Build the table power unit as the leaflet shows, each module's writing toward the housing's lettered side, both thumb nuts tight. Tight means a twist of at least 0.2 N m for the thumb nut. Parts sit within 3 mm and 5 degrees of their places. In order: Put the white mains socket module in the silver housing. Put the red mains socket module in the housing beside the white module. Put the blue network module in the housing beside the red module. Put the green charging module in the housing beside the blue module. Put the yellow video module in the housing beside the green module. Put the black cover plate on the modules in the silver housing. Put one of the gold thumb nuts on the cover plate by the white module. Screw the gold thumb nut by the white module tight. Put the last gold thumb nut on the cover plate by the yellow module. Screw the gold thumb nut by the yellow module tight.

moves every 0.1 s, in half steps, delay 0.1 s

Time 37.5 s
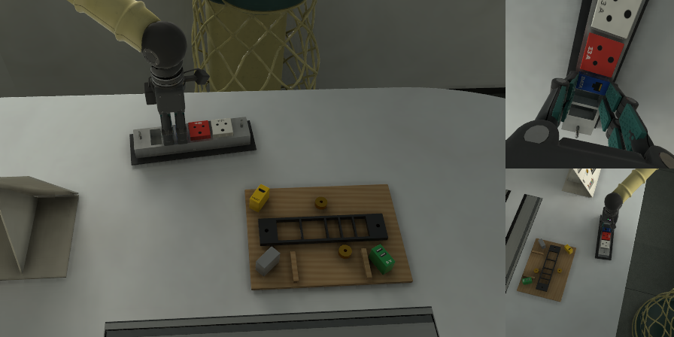C552 R462727454500600499516499401044e369631519

hold
hold
R501496502
R501488502
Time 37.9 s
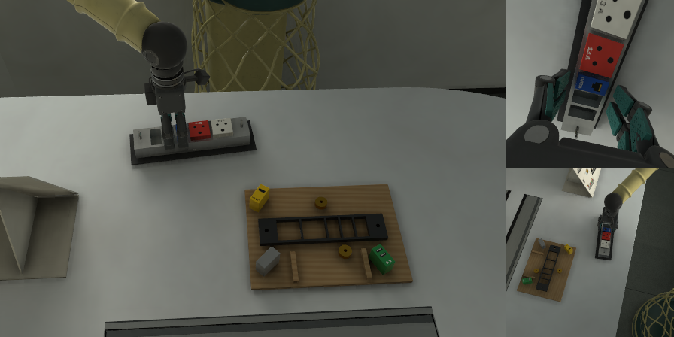C552 R462728454500600499516499401069e369631519

R503476498
R509460493496498501500
R522446486488496501500
R544442471480494500500
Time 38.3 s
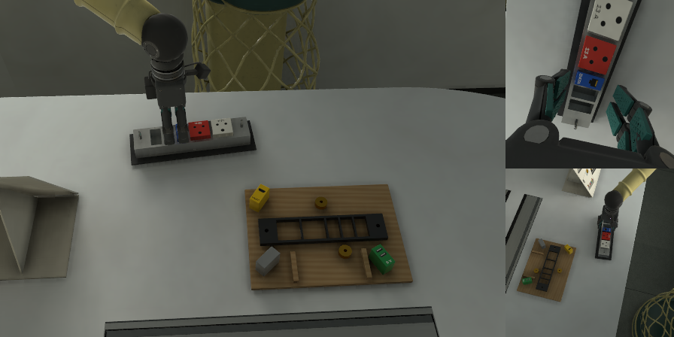C552 R464721453500600497517497401069e369629519

R565450457473492498500
R586462441465490497500
R597474433461490495500
R603484428465490494500
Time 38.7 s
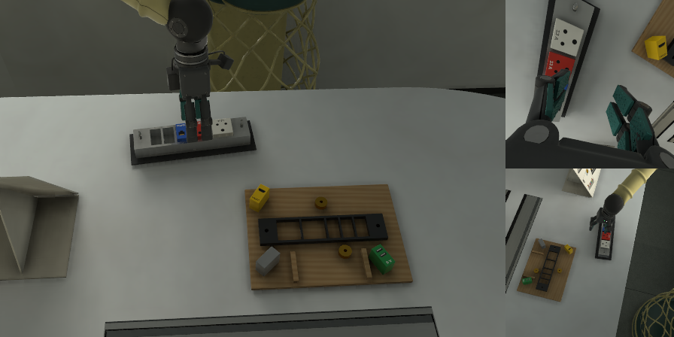C552 R478712443502597476522476406069e376621515

R607490425472488494500
R609496426481488495500
R608500427489488496500e589492436
R608500427494488495500
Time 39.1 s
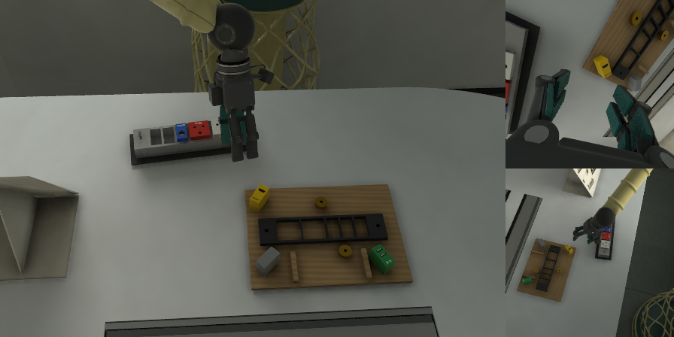C552 R503710425508591460529459413069e400613500

R606500428496490495500
R608500427495488496500
R608500427496488498500
R608502427502490499500
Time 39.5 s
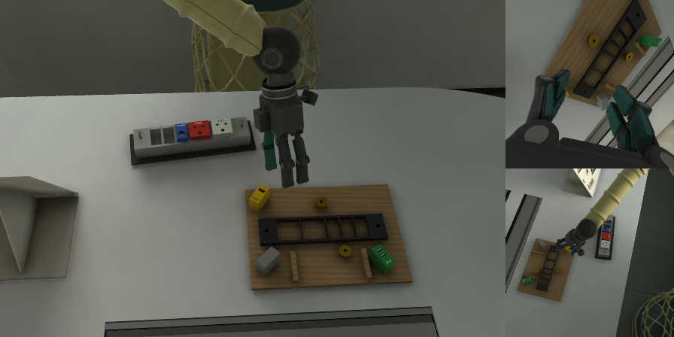C552 R523710411512590459535457417069e416613490

R606502428508490501500
R605506426519488508500
R600510430527490512500
R593514441533492513500
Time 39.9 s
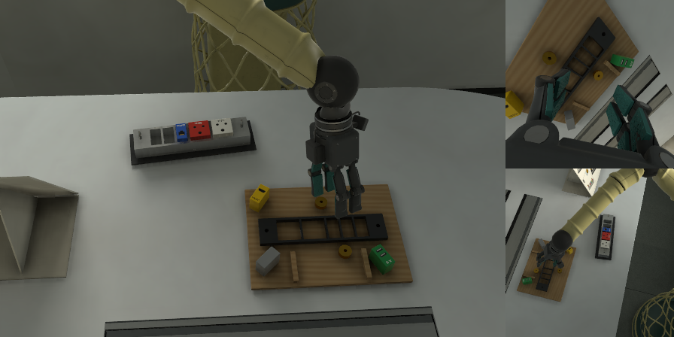C552 R545711396511595470543468415069e440619479

R582516449533492513500
R573520454527492512500
R565524457523494510500
R553528467516494508500
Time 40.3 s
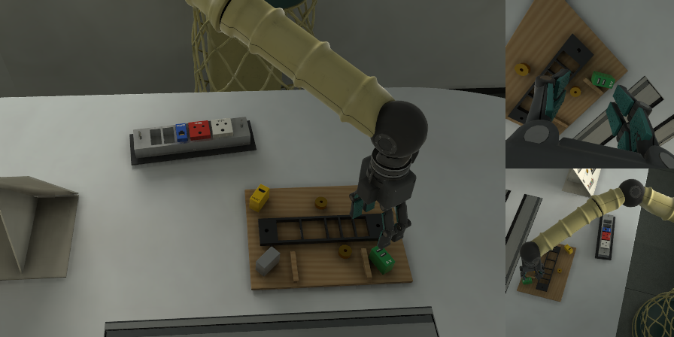C552 R564715383503600495550495413069e479639470

R540528477509496505500
R521520484
R509512493
R502506496498500501500
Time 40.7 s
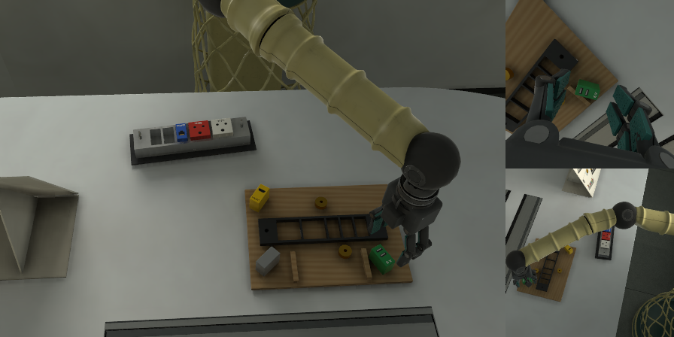C552 R570719380500600500552500414069e492647470

R502504499
hold
hold
hold
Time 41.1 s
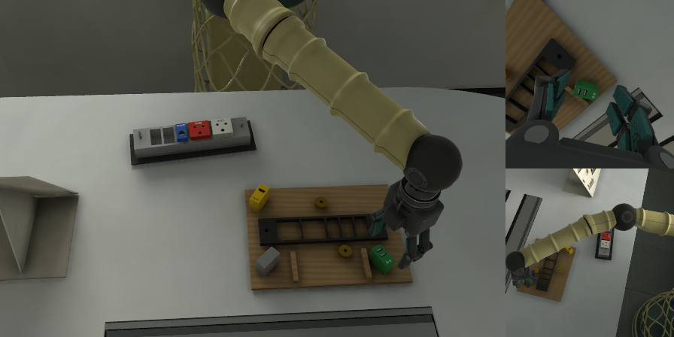C552 R570720379500600500552500414069e493648471

hold
hold
R498500501
hold
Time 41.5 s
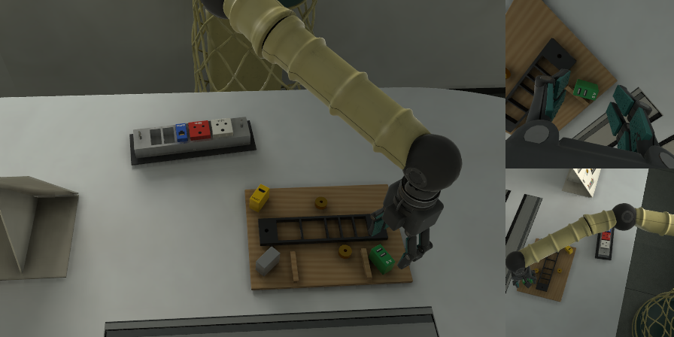C552 R570720379500600500552500414069e493648471

R498498501
hold
hold
R498508501
R497520502
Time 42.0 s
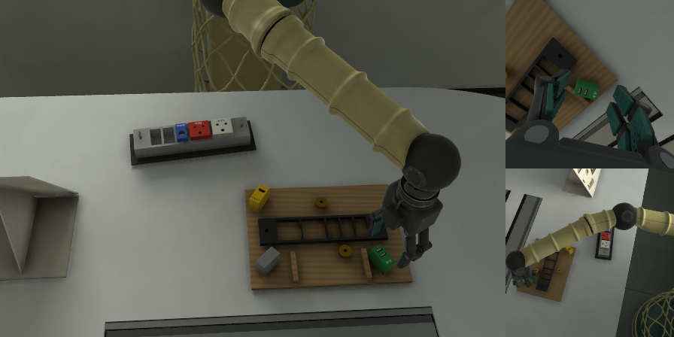C552 R570720380500600500552500414069e492648470

R497532502
R497536502500502500500
R498530501
R500520500
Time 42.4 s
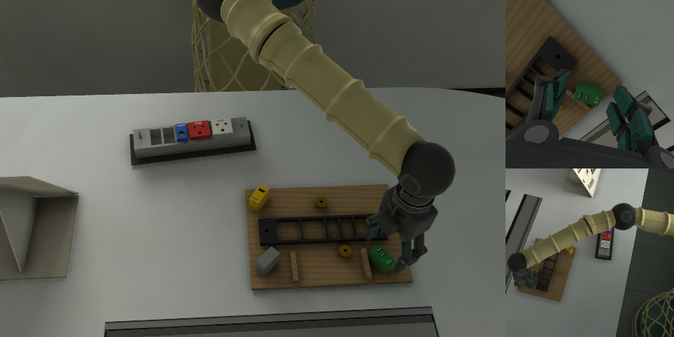C552 R569726380500600500551500414069e492650470

R501510502
hold
hold
hold
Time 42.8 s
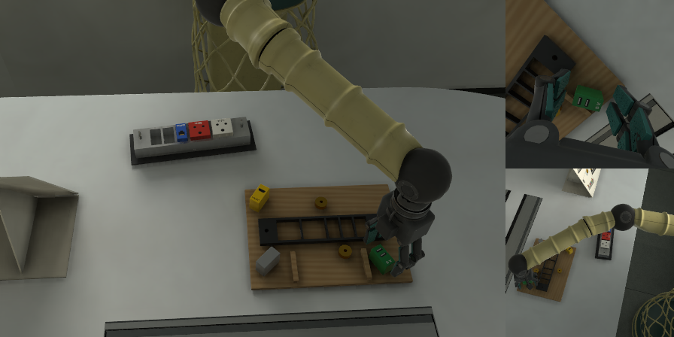C552 R569729380500600500551500414069e491652470

R500498500500500500465
hold
hold
hold
hold
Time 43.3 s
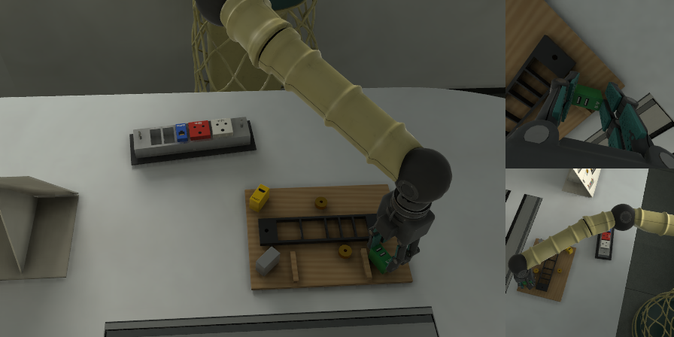C552 R569728380500600500551500414044e492652470

hold
R500496500
R500486500
R498470501499504498500
R495450504498510497500
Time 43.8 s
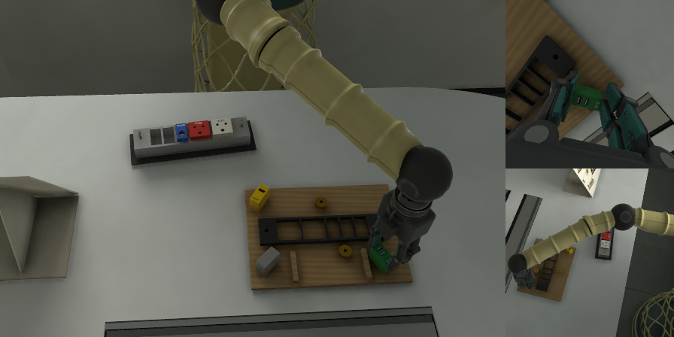C552 R569727380500600500551500414044e491651470

R485436509492524493500
R467432520484544489500
R450440531478556482500
R437454539474562477500e361398526
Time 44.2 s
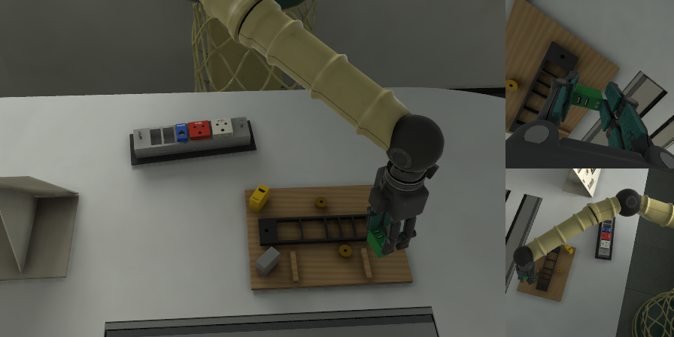C552 R564714383504599490528489405044e480640470

R430468544475564474500e370402537
R428478548478564472500e382414543
R427486549482562471500e397426547
R419490552488564469500e409430550
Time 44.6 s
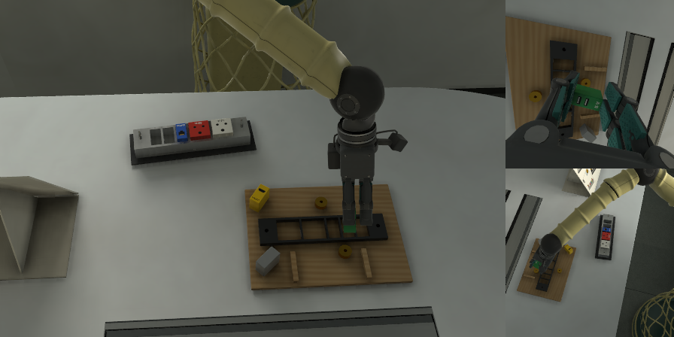C552 R549708392514594467479471407044e453619477

R410494557496570468500
R404496562506576468500
R399498565511580469500
R393500568514584469500
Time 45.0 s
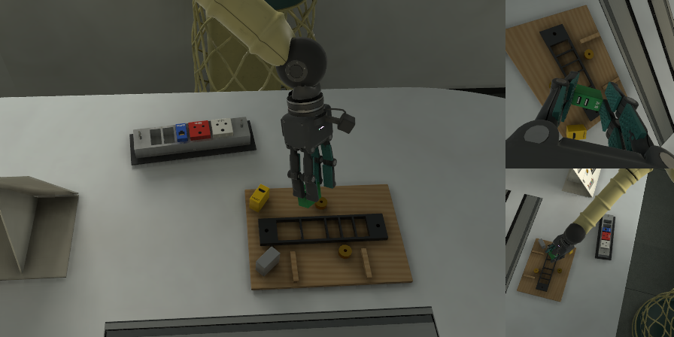C552 R527707406515589457423483438044e429603491

R391500569514584469500
R391500569514584469500
R391500569514586469500
R393500568514586469500
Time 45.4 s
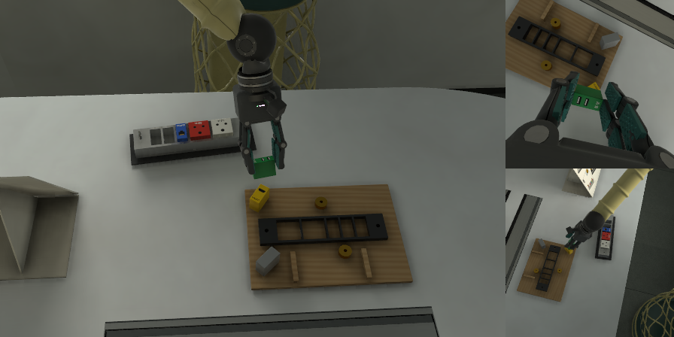C552 R506707419511590458401506487044e415598501

R393500568515586473500
R393502568520584477500e428496561
R396506565530584480500e436502555
R399510563538584483500e441512545
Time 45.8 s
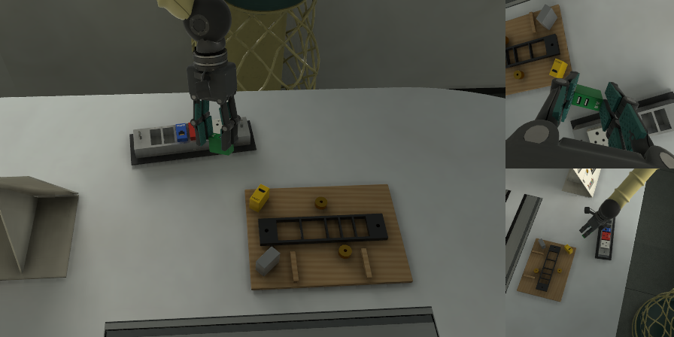C552 R484708434505593464415523548044e397596514

R405516561541582488500e448516535
R412522556539576492500
R422526550535568496500
R436530542526556498500
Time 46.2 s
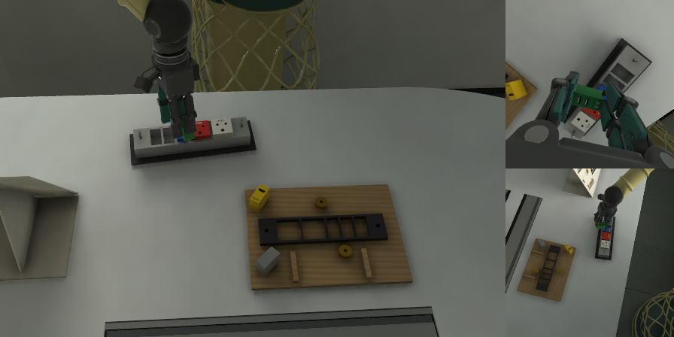C552 R462713448501600492464508593044e383600525

R453530531517540499500
R469526519508524501500
R482518509504510502500
R494508505
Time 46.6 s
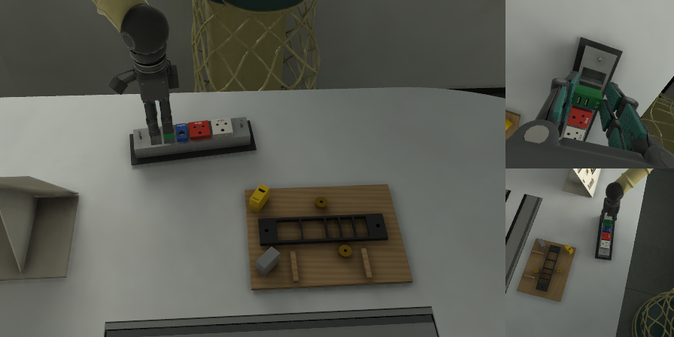C552 R455718453501600500483501599044e380602527

hold
hold
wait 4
R503500500
hold
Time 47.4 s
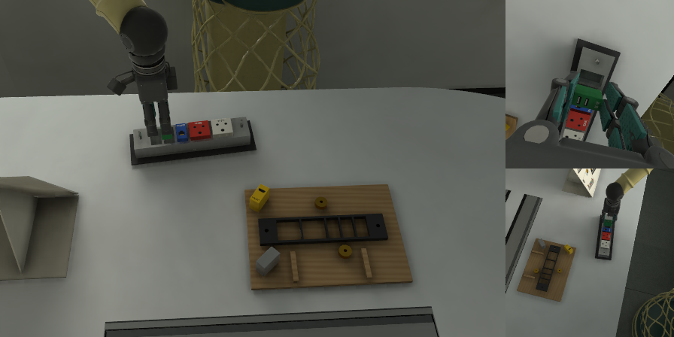C552 R455719453500600500483500599044e379602527

hold
hold
R503500500
R506502501500502500500
R507506502
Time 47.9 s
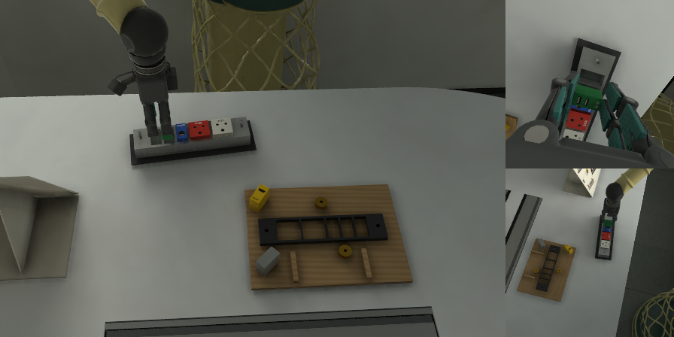C552 R455719453500600500483500599044e380602526

R506508501
R503510500
R500510500
R501510502
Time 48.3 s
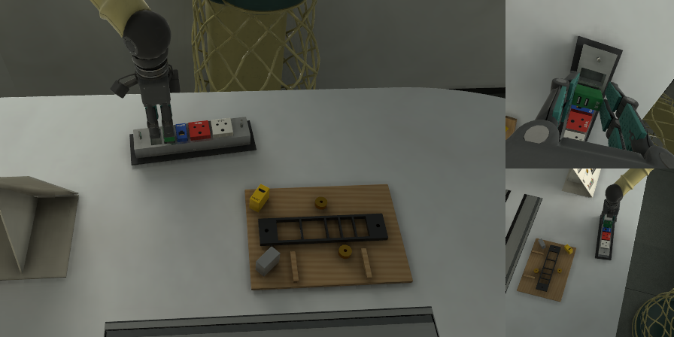C552 R456721453500600500484500599044e381603525

R501508502
R501508502
R501510502
R501510502
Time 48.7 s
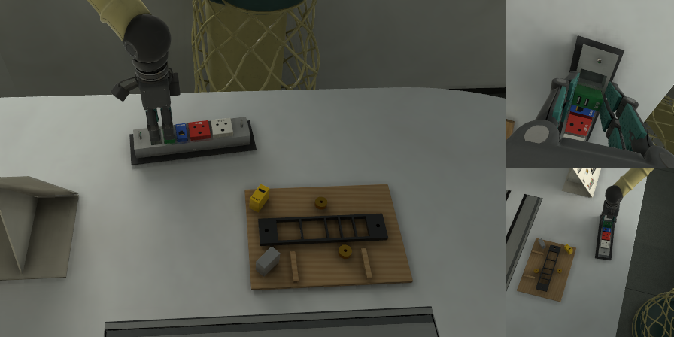C552 R456723453500600500484500599044e381603524

R502510499
R502510499
R501510502
R501508502
